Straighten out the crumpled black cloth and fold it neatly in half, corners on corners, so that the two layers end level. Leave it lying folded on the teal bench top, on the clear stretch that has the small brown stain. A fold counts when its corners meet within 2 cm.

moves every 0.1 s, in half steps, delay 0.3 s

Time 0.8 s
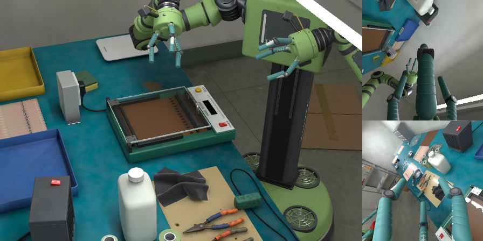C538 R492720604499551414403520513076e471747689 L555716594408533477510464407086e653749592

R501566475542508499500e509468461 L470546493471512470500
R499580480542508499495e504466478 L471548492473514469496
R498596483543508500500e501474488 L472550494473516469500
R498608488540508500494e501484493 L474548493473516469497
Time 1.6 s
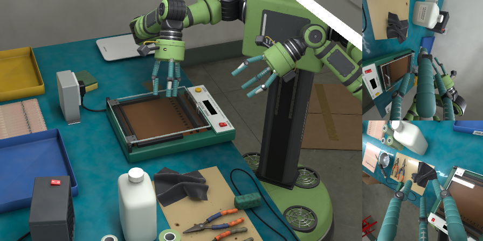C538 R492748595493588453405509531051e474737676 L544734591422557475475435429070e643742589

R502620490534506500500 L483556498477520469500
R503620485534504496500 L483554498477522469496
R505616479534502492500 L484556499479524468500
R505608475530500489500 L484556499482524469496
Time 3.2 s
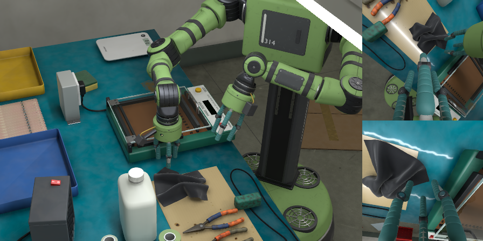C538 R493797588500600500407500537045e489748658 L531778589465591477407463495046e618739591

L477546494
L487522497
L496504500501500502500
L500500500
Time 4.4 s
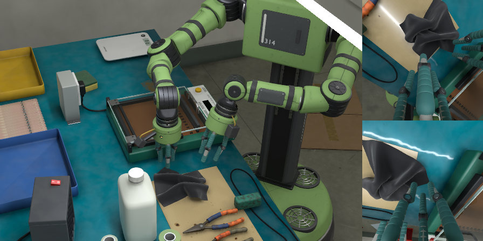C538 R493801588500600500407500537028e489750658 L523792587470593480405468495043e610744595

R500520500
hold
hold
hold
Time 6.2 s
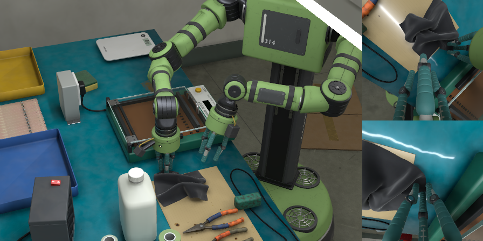C538 R492807589500600500407500538018e490752658 L523792587470593480405468494043e610744595

R500504500500500500495
hold
R499504498
hold
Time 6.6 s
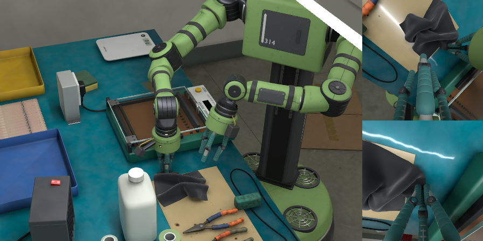C538 R492808589500600500407500538005e490752658 L523792587470593480405468494043e610744595

hold
hold
R497490499
R497480499499498498500
R495478498495490496500
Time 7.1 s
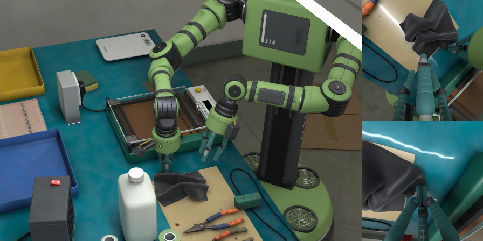C538 R492808589500600500407500538002e490752658 L523792587470593480405468494043e610744595

R496484500493482490490
R493490499491478487500
R493494499491478487500
hold
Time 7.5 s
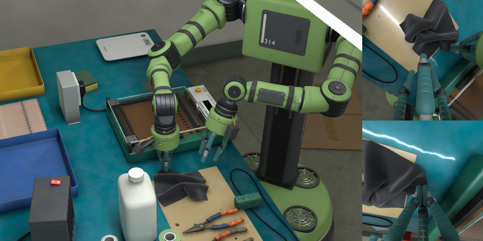C538 R492804588503600498405503532002e489751659 L523792587470593480405468494043e610744595

hold
hold
R502500499501508502510
R502500499504514503507
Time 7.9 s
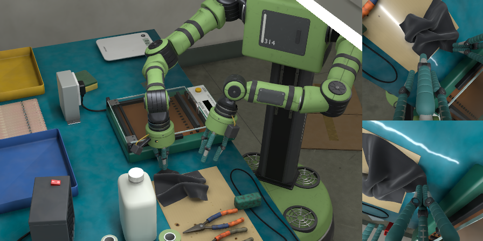C538 R491804588509599494403510523002e487751661 L523792587470593480405468494043e610744595

R504500498505520504500
R504500498505520504504
R504500498505522504500
R504500498505522504508
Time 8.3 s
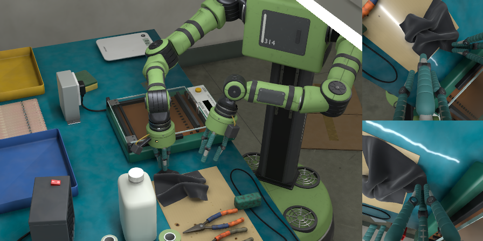C538 R491804588507600495405508530008e488751661 L523792587470593480405468494043e610744595

R505500497503522505500
R505500497502520504503
R505498497502520504500
R504500498505522504504
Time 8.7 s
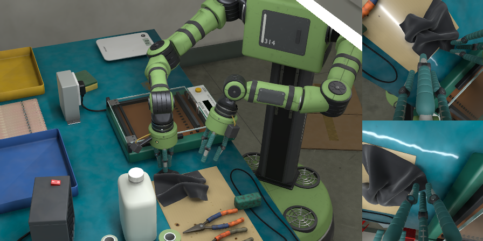C538 R492804588504600497410504543017e489751659 L523792587470593480405468494043e610744595

R504500498505520504500
R504500498504518503500
hold
hold
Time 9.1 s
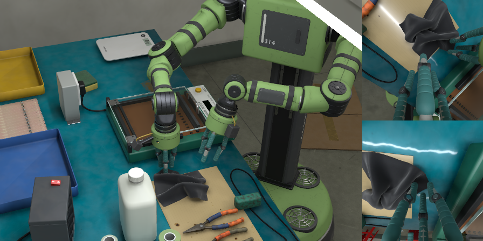C538 R493804587501600499416501555024e490751658 L523792587470593480405468494043e610744595

hold
R500508500501500502500
R498516501
R499524503
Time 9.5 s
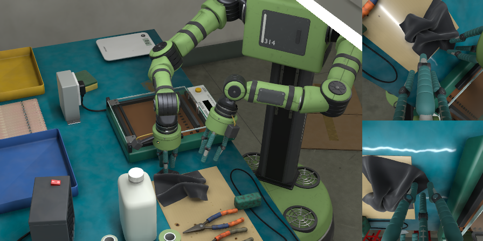C538 R493804587500600500419500559024e491751657 L523792587470593480405468494043e610744595

R498522501
R500516500
R500508500
hold
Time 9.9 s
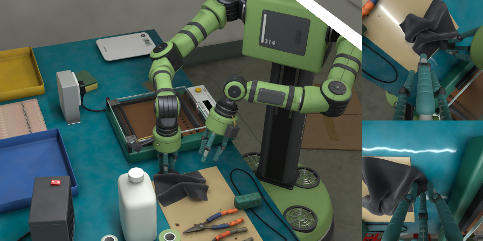C538 R493807587500600500419500559024e491752657 L523792587470593480405468494043e610744595

hold
R500508500502500499500
R500508500504500498493
hold
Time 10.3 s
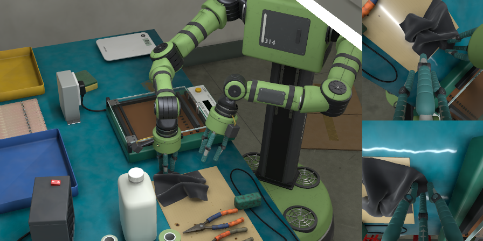C538 R493807587499600500419500559024e491752657 L523792587470593480405468495043e610744595

R502508499502500499500
hold
hold
hold
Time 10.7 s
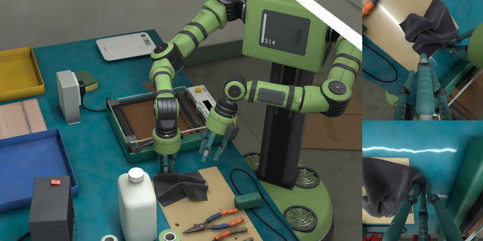C538 R493807587500600501419500559017e492752657 L523792587470593480405468494043e610744595

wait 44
R500506500500500500497
hold
R500506500
hold
R500506500500500500496
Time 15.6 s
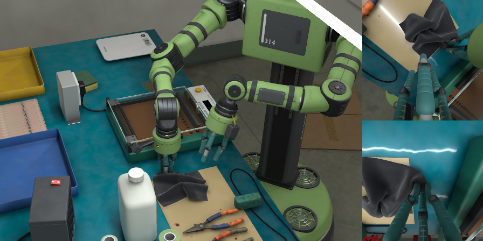C538 R493807587500600500419500559014e492752657 L523792587470593480405468494043e610744595

hold
hold
R500506500
hold
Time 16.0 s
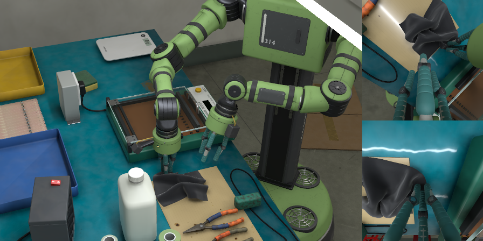C538 R493807587500600500419500559011e492752657 L523792587470593480405468494043e610744595

hold
R500508500501500497497
R500510500501500497490
R500510500499500498497
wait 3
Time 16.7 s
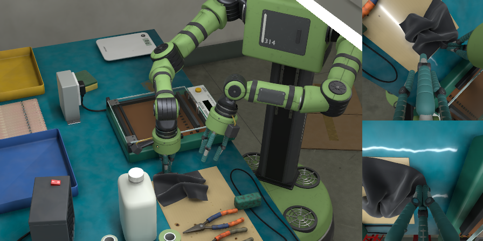C538 R493808587501600500419500559003e492752657 L523792587470593480405468494043e610744595

R500508500502500499495
hold
hold
hold
hold
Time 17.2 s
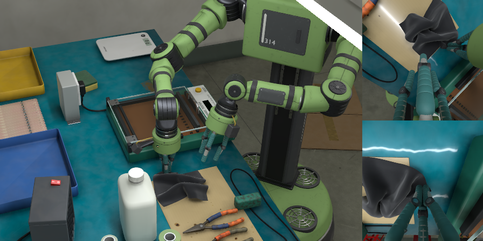C538 R493808587501600500419500559002e492752657 L523792587470593480405468494043e610744595

hold
R500504500
R500498500
R500492500500500500500
R500486500
R500482500498498501500
R500482500
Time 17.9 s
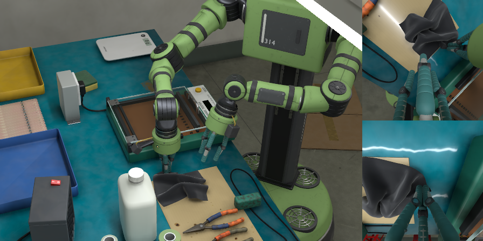C538 R493807587501600501419500559002e491752657 L523792587470593480405468494043e610744595

hold
hold
hold
hold
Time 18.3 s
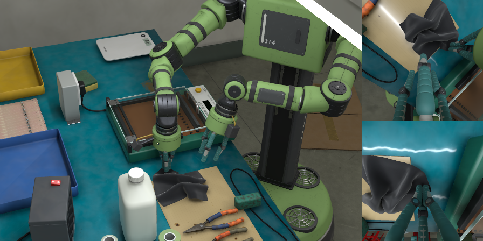C538 R493804587500600500419500558002e491751657 L523792587470593480405468494043e610744595

R499498498499496498500 L497502499501500497500
R497496499495490496500 L495504498504500495500
R493496499494486492500 L491506500505500493500
R492498502494484492500 L491508500505500493500
R494498501493484490500 L491508500504500491500
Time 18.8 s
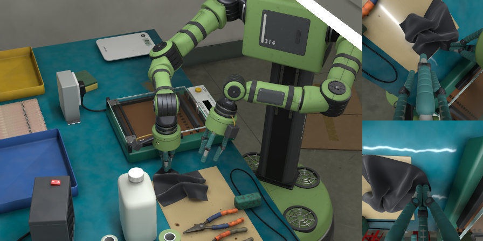C538 R493804587501600499417502556002e490751658 L523793587471594481405470494043e609744596

R494496501493484490500 L492508497504500491500
R495496498493484490500 L490508498505500493500
R494496501494484492500 L490508498505500493500
R494498501494484492500 L490508498505500493500
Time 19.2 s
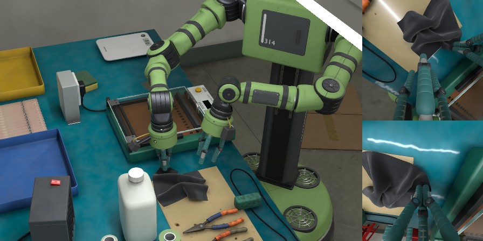C538 R491803587508600495412509547002e488751660 L521794587476596484403475493043e605743598

R494496501493482490500 L489506497504500491500
R493496499493482490500 L490508498506500490500
R493496499493484490500 L490508498506500490497
R494498501494484492500 L492508497505500493500
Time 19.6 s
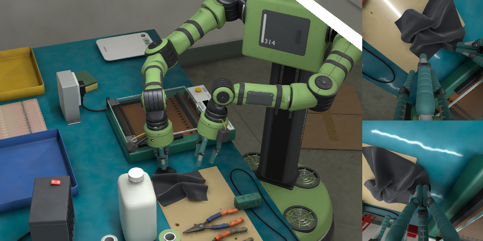C538 R490803587514599492408516537002e487751662 L519796586481597488402480492043e600742600

R494496501494484492500 L490506498505500493500
R494496501494484492500 L492506497505500493500
R496496500494486492500 L493506499503500494500
R496498500 L496504500
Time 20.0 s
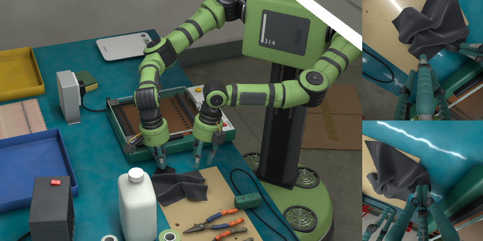C538 R489802587520597489406522526002e486751663 L518797586486599492401486492040e594741604

L498502501501500497500
hold
hold
hold
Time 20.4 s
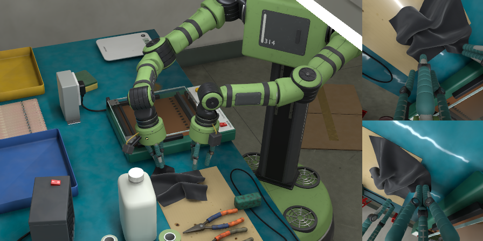C538 R488802588524596488406526520002e485751663 L517798586490599493401489492040e591740606

hold
L492514493495500507472
L485528488491500514460
L485536488490500516500
L488532490493500513500
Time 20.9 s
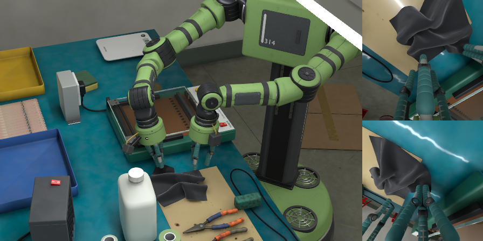C538 R488802588524596488406526520002e485751663 L516798586489599493401488492040e591740607

L495526494
R503500501500498500500 L499524498
R506502503499494498500 L508516498
R510502506497488499500 L515510499501500497500
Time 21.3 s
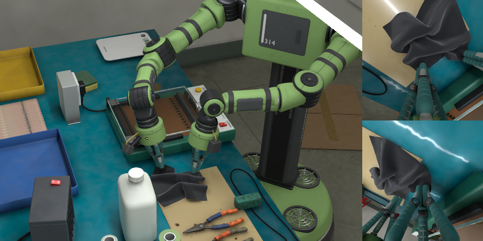C538 R488802587524596488406526520002e485751663 L514804584481597488402480492002e593745606

R513502507495486498500 L521504498
R514500506495484498500 L525502501503500496500
R514502509495484498500 L525502501503500496500
R514502509495484498500 L524500499502500495510
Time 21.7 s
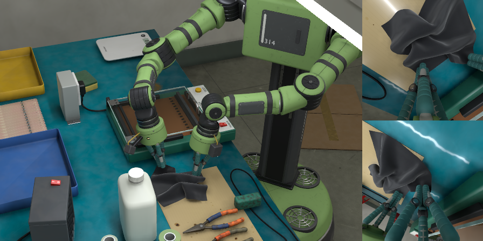C538 R490802588526596488405527514002e485752664 L516806583482598488402481492002e595746605

R511504508496488497500 L521490501503500494506
R509502504497490499500 L518478500506500490520
L513470503511502486500
L507466505512506480529
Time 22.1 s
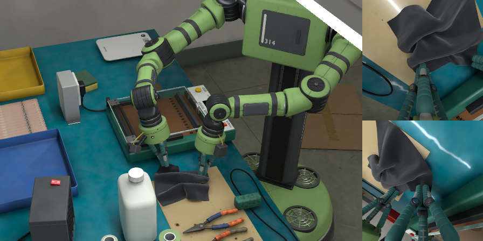C538 R492802590528595487404528503002e484753666 L520806584484598490402484492010e598746602

L503472510512508480500
L502480508511508483500
L501490506
hold
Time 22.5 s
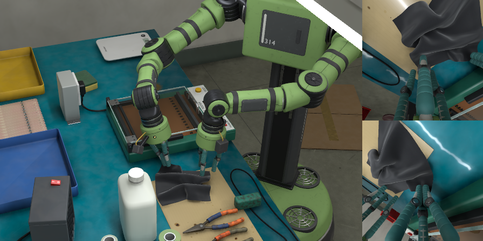C538 R493802590528595487404528501002e484753667 L522800584495600497400495494036e593741605

hold
L500500500499500498500
hold
hold
hold
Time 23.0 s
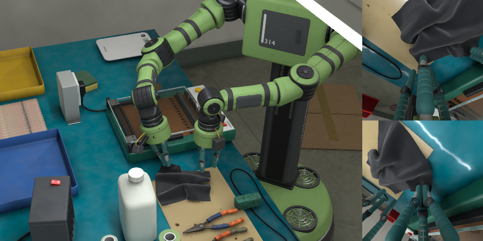C538 R493802590528595487404528501002e484753667 L523799585499600500400499496036e589739607

L499508498500508500500
L499514498500518500497
L497520499500526500500
L496520500500528500496
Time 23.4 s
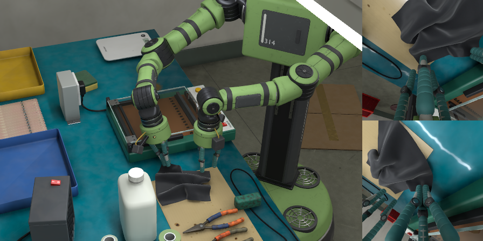C538 R493802590528595487404528501002e484753667 L522799585500600500400500496036e589739608

L495518498500524500500
L496516497500520500500
L499520498500512500500
L500522500
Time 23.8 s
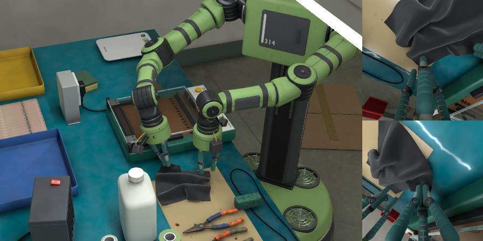C538 R493802590528595487404528501002e484753667 L522803585500600500401500512032e587740610

L500518500
hold
hold
hold
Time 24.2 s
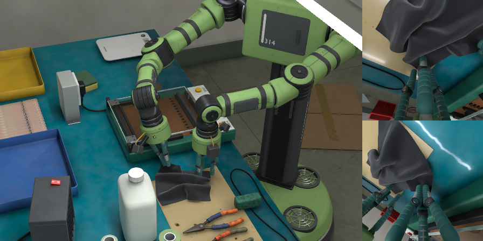C538 R493802590528595487404528501002e484753667 L522806585500600500402500519032e586742611

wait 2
L500502500
L500506500
L500510500500500500490
R500500500 L500512500500500500490
L500512500500500500494
hold
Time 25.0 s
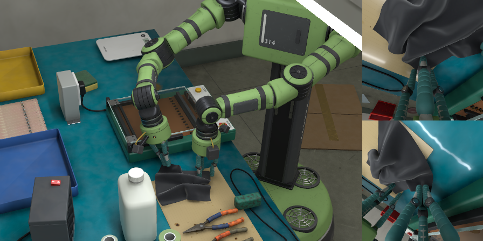C538 R493802590528595487404528501002e484753667 L522807585500600500402500519032e586742611

L500510500
hold
hold
hold
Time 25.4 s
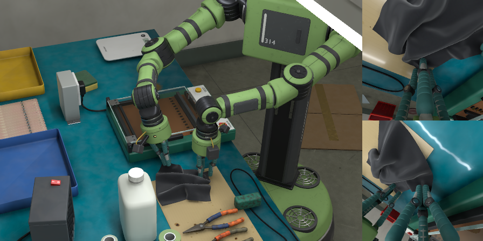C538 R493802590528595487404528501002e484753667 L521807585500600499402500519023e586742611

L502508499
hold
hold
L502510499
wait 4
L502508499
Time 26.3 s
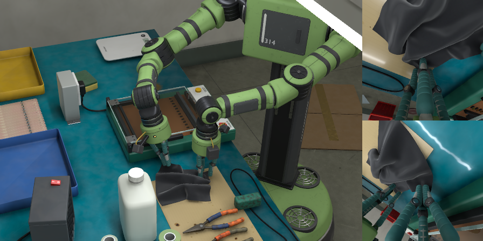C538 R493802590528595487404528501002e484753667 L521807585499600500402500519023e586742611

hold
hold
L500510500
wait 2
L502508499
hold
L502510499
hold
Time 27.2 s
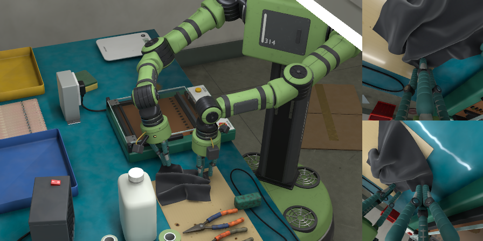C538 R493802590528595487404528501002e484753667 L521807585500600499402500519023e586742611

hold
hold
hold
hold
hold
L500508500
hold
hold
L502510499
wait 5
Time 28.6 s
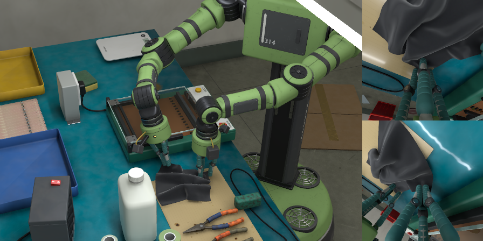C538 R493802590528595487404528501002e484753667 L521807585499600500402500519023e586742611

hold
L502508499
hold
L502510499
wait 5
L500508500
L500508500502500499495
L500510500
hold
hold
hold
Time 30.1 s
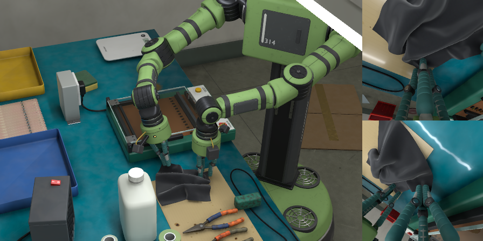C538 R493802590528595487404528501002e484753667 L521807585500600500402500519018e586742611

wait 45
L502510499500500500493
hold
hold
hold
L500510500502500499494
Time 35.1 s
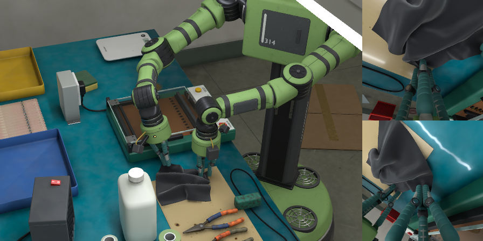C538 R493802590528595487404528501002e484753667 L521807585499600500402500519012e586742611

L500510500502500499494
L501510502
hold
hold
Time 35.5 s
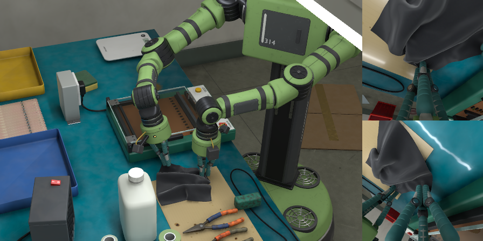C538 R493802590528595487404528501002e484753667 L521807585499600500402499519005e586742612

L503510501500500500490
hold
hold
hold
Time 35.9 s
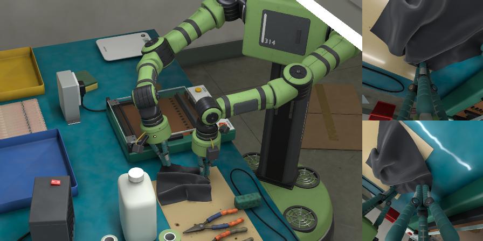C538 R493802590528595487404528501002e484753667 L521807585499600500402499519005e586742611

L500510500
hold
hold
hold
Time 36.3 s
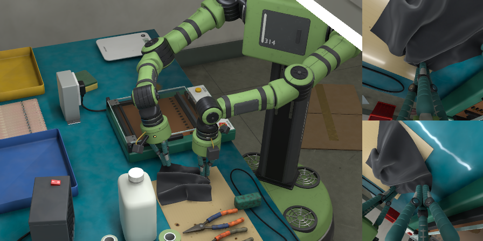C538 R493802590528595487404528501002e484753667 L522807585499600500402499519004e586742611

L500494500
L502488499
L503482501497496504500
L506480503496494509500
L507480505493492513500
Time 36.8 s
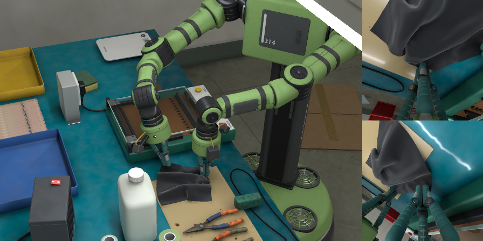C538 R493802590528595487404528501002e484753667 L522806585499600500402500519004e587742610

L507486505496492513500
L505494504
hold
hold
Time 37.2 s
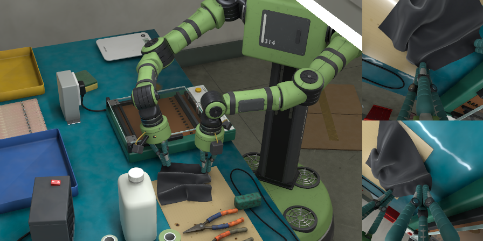C538 R493802590528595487404528501002e484753667 L523803585493600496401493515004e595742604

hold
R504492498496496502500 L501494502497498506500
R510482497491492505500 L505486504495496512500
R512470494487484509500 L508478507493492517500
R518464491484480513500 L512470510494488519500
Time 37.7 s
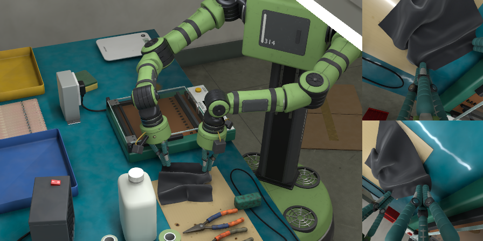C538 R493802590528595487404528501002e484753667 L523802586491600496401492514004e597743602

R519462485484478517500 L515466512496486518500
R519462481486476521500 L516464514497484515500
R519462479487476523500 L516464514498484514500
R519464479487476523500 L515464512500484513500
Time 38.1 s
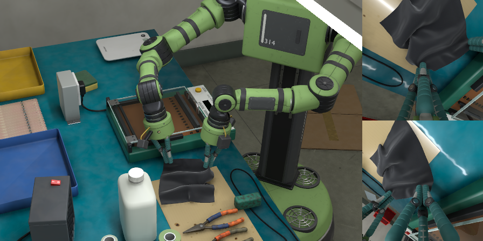C538 R495797589524596482403522489002e482752668 L524798587481598491402482509004e606743597

R518464482487476523500 L515462512502486512500
R516460483487478523500 L513460511501486511500
R513450486490482519500 L509448513500488509500
R509434491491486514500 L509436513499492507500
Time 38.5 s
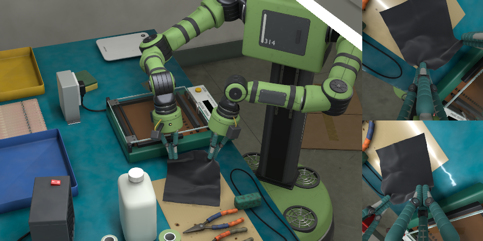C538 R499790585513596476404506473002e482749666 L527791590473596487404473499004e613742594

R504418498 L505418513
R500406504 L499408512
R497400511 L497402511
R493404517 L493404517
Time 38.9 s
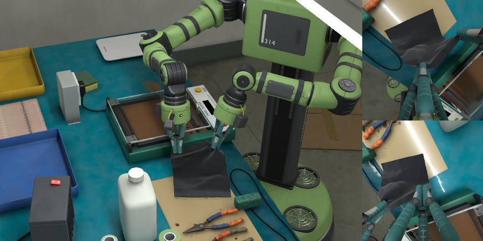C538 R501780583505596471407493463002e482744664 L529781592469594485406467493004e616738592

R484426540 L486424539
R478456561 L478454561
R473500570 L473498570
R477536559 L475534560
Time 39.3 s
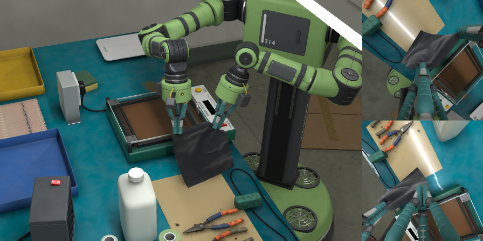C538 R500762585505595471408493462002e480736664 L529763594468594485406467493004e612728592

R491566522 L491566522e489542505
R507580483 L507580483
R520582451 L519584450
R524578438501500502500 L523578436
